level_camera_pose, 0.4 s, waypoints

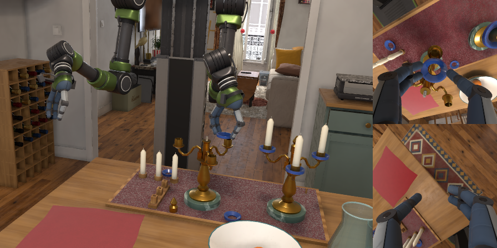R -433 377 1243, -13 94 -32, -63 17 76, 51, tips 0 -35 145, 12 33 146, -12 33 146. L 150 382 1165, -5 100 -1, 73 2 -68, 46, tips 0 31 145, 12 -32 147, -12 -31 146. Base. Camera 632, 2 30 96, 100 -6 0
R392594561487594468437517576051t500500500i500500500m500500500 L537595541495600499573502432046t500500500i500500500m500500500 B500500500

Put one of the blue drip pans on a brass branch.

Ri500499500m500499500 L537596541495600499573502432031t500489498i500510498m500509498
